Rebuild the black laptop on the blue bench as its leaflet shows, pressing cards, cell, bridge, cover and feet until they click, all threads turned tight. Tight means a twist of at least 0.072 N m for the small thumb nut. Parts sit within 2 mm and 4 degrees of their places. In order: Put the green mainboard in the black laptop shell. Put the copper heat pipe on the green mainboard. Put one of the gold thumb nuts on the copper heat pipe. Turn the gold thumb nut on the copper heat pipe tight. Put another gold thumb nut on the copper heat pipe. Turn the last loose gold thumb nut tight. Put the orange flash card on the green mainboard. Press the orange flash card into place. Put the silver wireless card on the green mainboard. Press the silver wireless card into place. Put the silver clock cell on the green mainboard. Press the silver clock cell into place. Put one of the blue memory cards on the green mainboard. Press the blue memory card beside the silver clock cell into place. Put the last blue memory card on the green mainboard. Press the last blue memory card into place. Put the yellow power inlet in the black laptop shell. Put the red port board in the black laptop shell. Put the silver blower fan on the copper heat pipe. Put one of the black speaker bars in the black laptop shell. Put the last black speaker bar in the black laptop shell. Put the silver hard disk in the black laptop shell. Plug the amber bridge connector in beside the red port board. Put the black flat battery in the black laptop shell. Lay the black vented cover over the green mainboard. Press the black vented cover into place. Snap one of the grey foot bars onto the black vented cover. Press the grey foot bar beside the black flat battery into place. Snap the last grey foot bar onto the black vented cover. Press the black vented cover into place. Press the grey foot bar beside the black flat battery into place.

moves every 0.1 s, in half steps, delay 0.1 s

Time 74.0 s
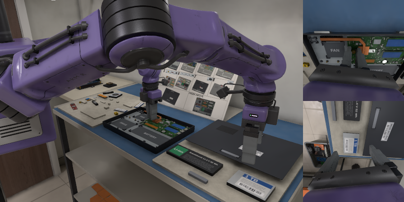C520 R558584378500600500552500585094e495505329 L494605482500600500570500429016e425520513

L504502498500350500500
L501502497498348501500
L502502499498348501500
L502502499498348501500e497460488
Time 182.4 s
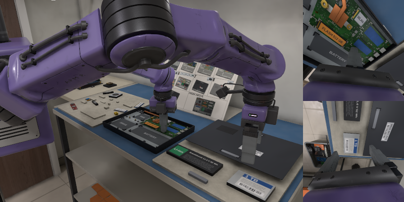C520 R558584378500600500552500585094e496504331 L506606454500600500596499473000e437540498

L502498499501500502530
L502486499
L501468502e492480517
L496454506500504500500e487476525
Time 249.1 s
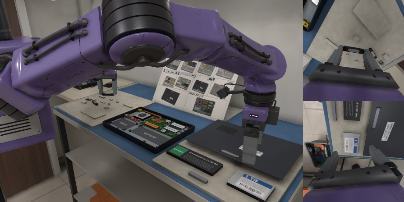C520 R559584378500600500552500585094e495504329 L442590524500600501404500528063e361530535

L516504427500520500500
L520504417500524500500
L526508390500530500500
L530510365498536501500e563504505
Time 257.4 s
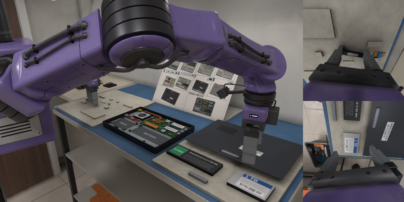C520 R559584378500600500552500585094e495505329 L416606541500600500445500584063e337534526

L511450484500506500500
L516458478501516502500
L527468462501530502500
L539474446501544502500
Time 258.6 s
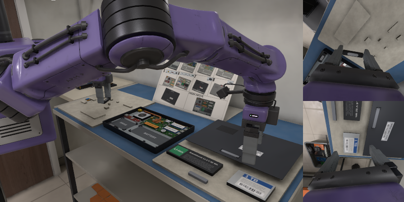C520 R559584378500600500552500585094e495505329 L443591504499600501543500590063e369531536

L572496396499578498500
L559498415499564498500e576508495
L545500434499548498500e553510492
L537502449497538499500e534512494
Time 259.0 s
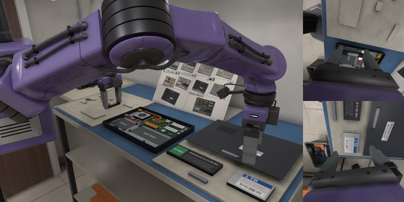C520 R559584378500600500552500585094e495505329 L452591490500600501572500569063e384531535

L534502452500536500500e532510493
L539502446500540500500e543514488
L550502430500552500500
L565504410500566500500
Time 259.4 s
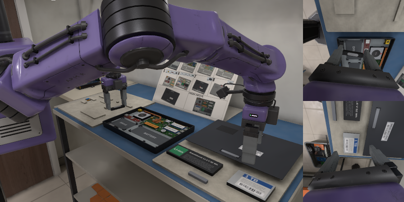C520 R558584378500600500552500586094e495505329 L459591481500600501587500549063e397532532

L577506392500582500500e598524455
L588508376499594498500
L595512367499602498500
L598514361497606499500e608540411
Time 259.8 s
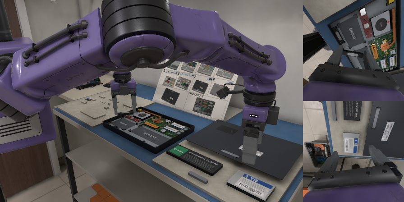C520 R559584378500600500552500585094e495505329 L472591463500600501600500503063e417535521

L596520364499602498500e594548406
L590522371499596498500e580550404
L579524387499586498500e560546413
L566524406499572498500e545538423
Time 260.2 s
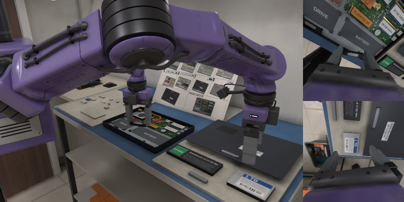C520 R559584378500600500552500585094e495505329 L486594442499600501587501451063e433542503

L552524429499556498500e526534445
L536526452499540498500
L525530472499524498500
L516534486
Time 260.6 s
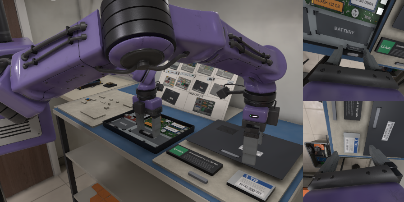C520 R558584377500600500552500586094e495505329 L492598432500600501571500430063e438546493

L511532495
L507522501498502501500
hold
hold
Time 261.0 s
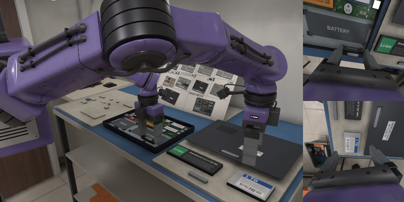C520 R558584377500600500552500585094e496505331 L493601431500600500570500428063e438549493

L503506507
L503504503500500500500
L504504498
L501512497
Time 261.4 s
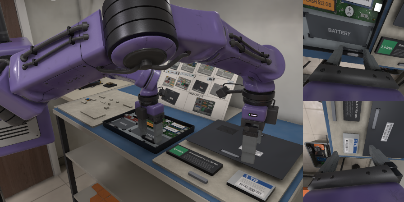C520 R558584379500600499552501586094e496505331 L493602432500600500570500428063e437549494

L502520499
L500526500
L501526497e491518508
L501524497
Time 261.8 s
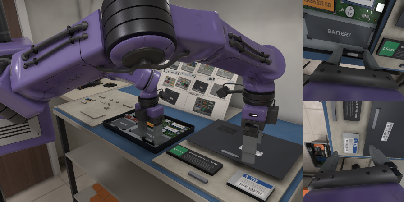C520 R558584378500600500552500586094e496505330 L493605433500600500570500428063e437550493

L503522497
hold
L504516498500502500500
hold
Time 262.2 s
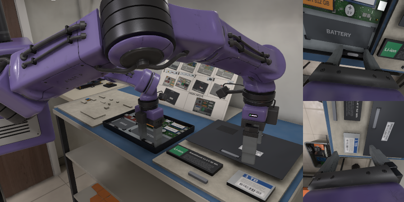C520 R558584378500600500552500586094e496505330 L493606433500600500570500428063e437551493

hold
hold
hold
L504512500
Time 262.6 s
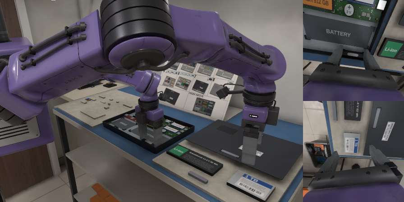C520 R558584377500600500552500585094e496505330 L493606432500600501569501428063e437551493

L504510500
L504508500
L504502505
L502498505
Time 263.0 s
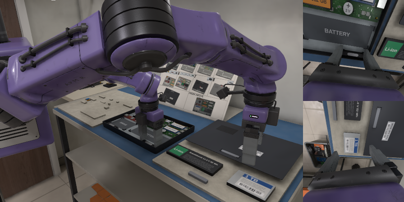C520 R558584378500600500552500585094e496505331 L493606432500600500569500428063e436552494

hold
hold
hold
L503502503
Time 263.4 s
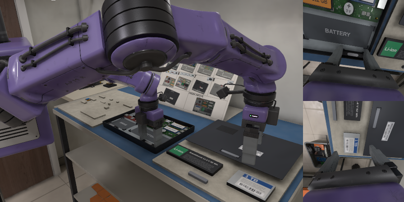C520 R558584378500600500552500585094e496505331 L493606432500600500569499428063e436552494

hold
L503504503
L503506503
L503508503
L503510503
hold
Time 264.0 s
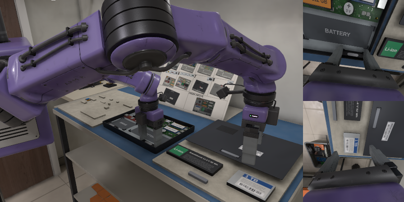C520 R558584378500600500552500586094e496505331 L493606432500600500569500428063e436552494

hold
R509510496500504500485 L503508503502500499510
R512516488500508500500 L503506503502500499504
R523530473500516500500 L503496503
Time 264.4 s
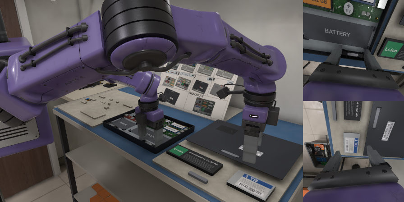C520 R559585377500600500553500585079e496505331 L493606432501600500569500428068e436552494

R532542458500524500500 L503482503
R538552448500530500500 L500460509e500476515
R539554446500532500500 L488442518e495466528
R532552453500528500500 L471440543e478464555
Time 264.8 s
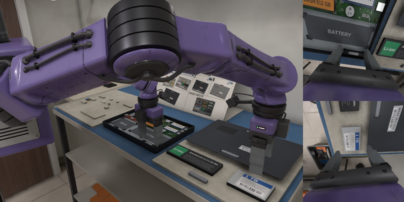C520 R563591370500600500565500576079e498509331 L492602434501600501569500428067e436549496

R524548465500520500500 L452444569e458468579
R515544480500512500500 L431456598e434470603
R509538492 L419462619499500503500e413472615
R507526497 L410466629e397470615
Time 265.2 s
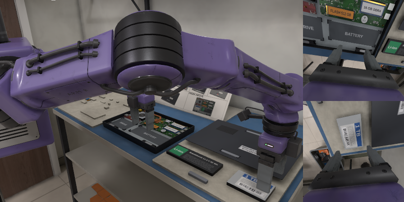C520 R566598366499600500571500570079e499513331 L483593447501600500569499428067e428545510

L407470632e381474611
R504508500 L405474631e369476601
L404476629e361480587
L404476629e346480578
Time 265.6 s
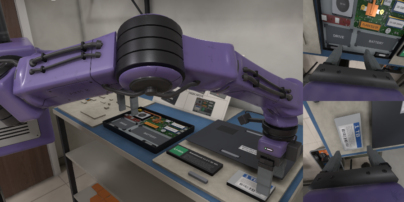C520 R566599366500600500572501570079e499514330 L468588469501600499569499428067e409542526

L405478627e336482565
L403480623e327486549
R503506488 L404480621
L404484625
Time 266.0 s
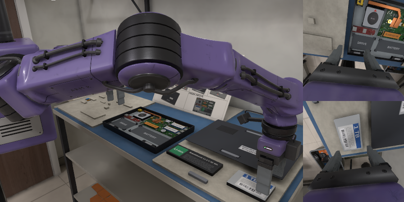C520 R566599366500600500572500570079e499514329 L453585489501600500569499428067e386539534

L403488632
L403492637
L404492636
L408494628
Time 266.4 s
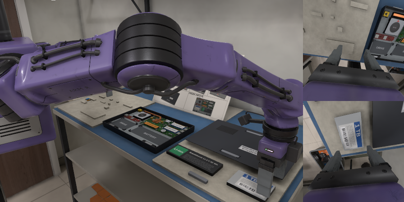C520 R566599366500600500572500570079e499514329 L437583511501600500569499428067e359534534

L414494614
L429496592
L445498574
L457502562
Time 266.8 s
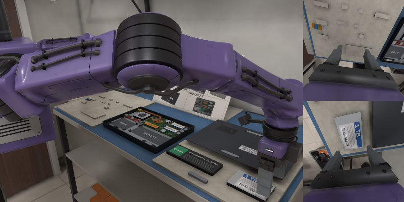C520 R566600366500600500572500570079e499514329 L425582527500600500569500428067e343530529

L460502559
L452504569
L438506584
L433510592
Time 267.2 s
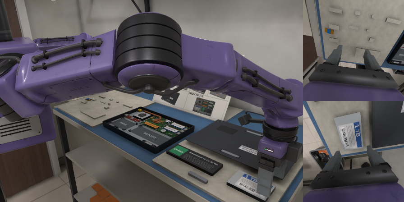C520 R566600366500600500572500570079e499514329 L417582538500600500569500428067e336529525

L435512590
L448510571e467488475
L465508550
L481504526
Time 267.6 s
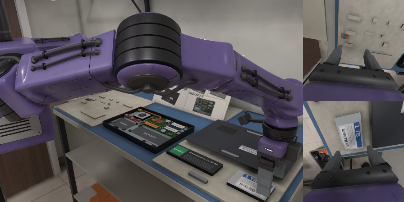C520 R566600366500600500572500570079e499514329 L408584551500600500569500428067e330527521

hold
hold
hold
hold
hold
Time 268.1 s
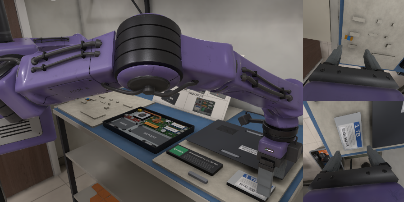C520 R566600366500600500572500570079e498514329 L407584553500600500569500428067e330527521

hold
hold
R505506498
hold
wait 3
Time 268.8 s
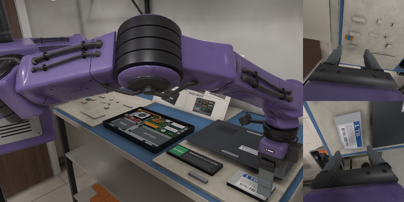C520 R567600365500600500572500570079e499515329 L407584553500600500569500428067e330527521

R499510503502500499500
R494516507
R491522510
R491526510501500497500
R495528509
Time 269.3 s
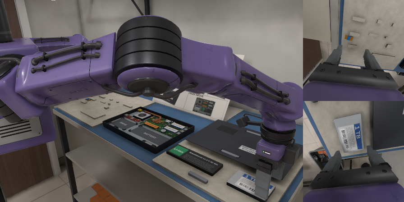C520 R565602367500600500572499570079e499515328 L407584553500600500569500428067e330527521

R500528504
R501526502
R502524499
R502518499
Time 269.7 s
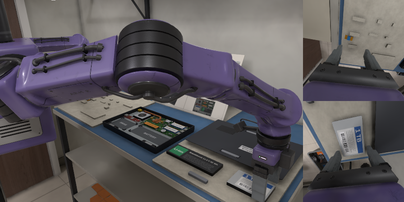C520 R565606367501600501572499570079e499516329 L407584553500600500569500428067e330527521

hold
hold
hold
R504504498501500502460
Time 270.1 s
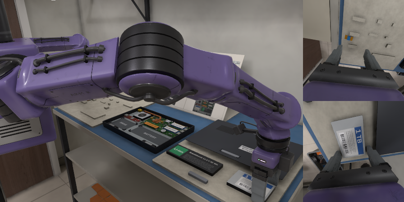C520 R565607367501600501572499570079e499517329 L407584553500600500569500428067e330527521

R504504498501500502460
R504504498500500500490
R502504499500500500490
R502502499500500500490
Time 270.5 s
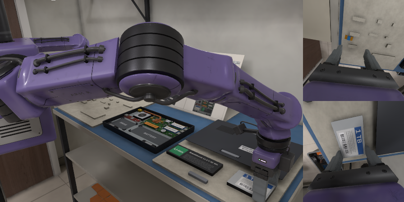C520 R565607367501600501572499570069e499517329 L407584553500600500569500428067e330527521

R502490499
R501476502
R495456509
R483442521
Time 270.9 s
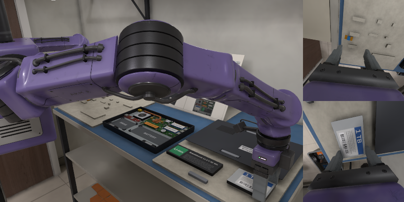C520 R564604368501600501572499570069e498515328 L407584552500600500569500428067e330527521

R459442546
R434452573
R410464598
R396472616
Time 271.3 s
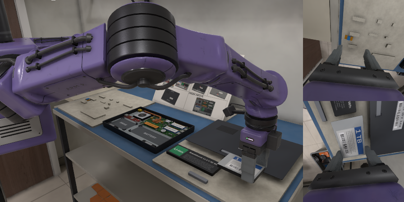C520 R556595378502600501572498570069e496509326 L407584552500600500569500428067e330527521

R388480623e495450539
R384484625
R383488626
R383492627
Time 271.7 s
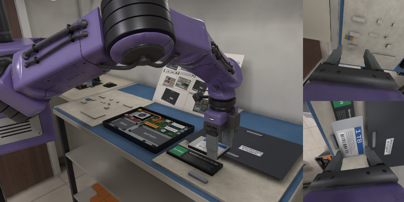C520 R540592395502600500572499570069e495504330 L407584553500600500569500428067e330527521

R383494627
R386496624
R398500610
R414502592
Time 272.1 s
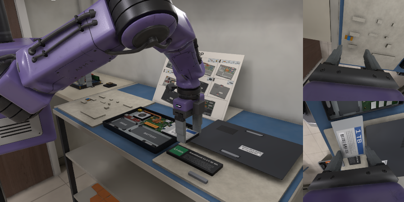C520 R520591417502600500572499570069e497499343 L407584553500600500569500428067e330527521

R435502570
R448502556502502504500
R447504558
R435504570e495490587
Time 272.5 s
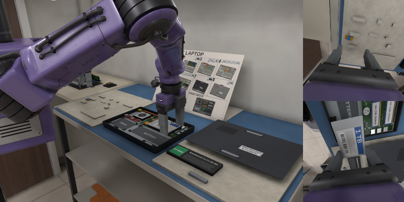C520 R510591428501600500572499569069e497498352 L407584552500600500569500428067e330527521

R415506594e490490611
R398510610
R387512621
R384516625
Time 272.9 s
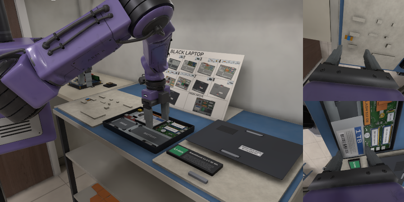C520 R495592444501600500572500569069e496497368 L407584553500600500569500428067e330527521

R384520625
R386526620
R400532605
R420536585e449536612
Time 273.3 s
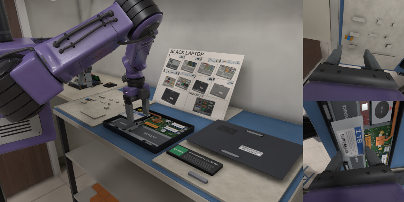C520 R480594462501600499572500569069e492500383 L407584553500600500569500428067e330527521

R448538556
R472538530
R490528511
hold
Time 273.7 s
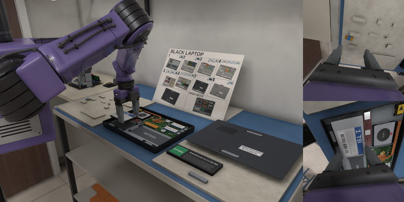C520 R470601471500600500572500569069e487506396 L407584553500600500569500428067e330527521

hold
hold
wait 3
R502500495
hold
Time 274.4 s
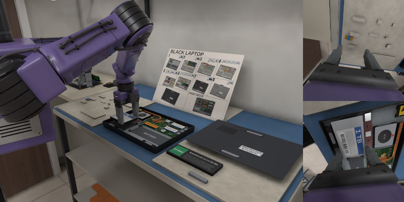C520 R470601471500600500572500569069e487506396 L407584553500600500569500428067e330527521

hold
R501500497
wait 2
R499510494
R499518492
R498524490
R499524494
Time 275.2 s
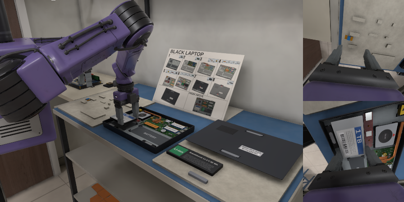C520 R470603471500600500572500569069e487507396 L407584553500600500569500428067e330527521

R500522496
R500520496
hold
hold
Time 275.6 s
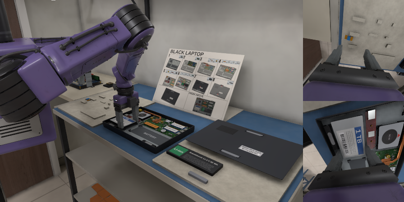C520 R470606470500600500572500569069e487508397 L407584553500600500569500428067e330527521

hold
hold
hold
hold
